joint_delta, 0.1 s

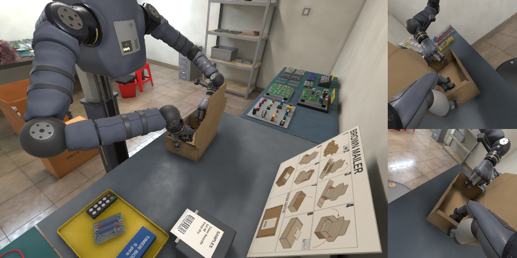R joints 35 48 -62 111 70 -58 -34, 392 -119 49, 0 -6 -100, 10 99 -6, 3, tips 15 35 124, 23 53 123, 5 53 122, -10 43 56, -22 42 51. L joints 41 46 -67 100 93 -54 -61, 417 101 51, -1 -13 -99, 10 99 -13, 10, tips 15 -37 122, 24 -62 125, 5 -62 124, -10 -43 57, -21 -42 51. Torso joints 767. Base. Camera 630 -657 557, -26 77 -58, 94 35 5

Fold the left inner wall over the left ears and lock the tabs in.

R501500501496506500495497t505533485i496480489m500484490r500500500l500500500 L507480478483459495527490t503471486i496519492m500516492r500500499l500500500 B500500500
